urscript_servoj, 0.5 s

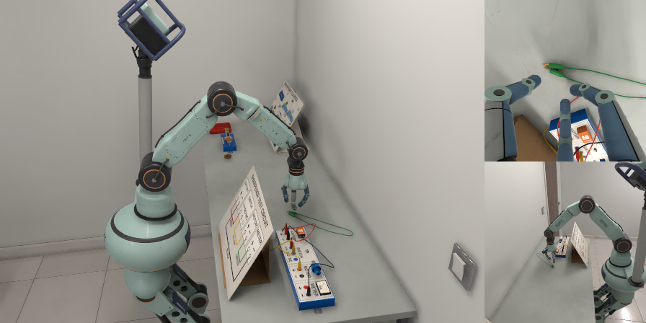R joints 2 32 96 0 45 54, 510 -17 71, 0 0 -100, 55 -83 0, 41, tips 0 -51 147, 15 9 147, -15 9 147. Torso joints 279. Base. Camera 150 -1453 1054, 9 88 -47, 99 -13 -4
servoj([0.0331, 0.5499, 1.6802, 0.0082, 0.7801, 0.9477])
rq_move(182)
set_thumb([0.000, -0.051, 0.147])
set_index([0.015, 0.009, 0.147])
set_middle([-0.015, 0.009, 0.147])
set_torso([0.279])
set_base([0.000, 0.000, 0.0000])

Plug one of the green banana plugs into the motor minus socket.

servoj([0.0311, 0.5845, 1.6812, 0.0085, 0.7467, 0.9239])
set_thumb([0.000, -0.051, 0.146])
set_index([0.014, 0.008, 0.147])
set_middle([-0.014, 0.008, 0.147])
set_base([0.000, 0.000, 0.0001])
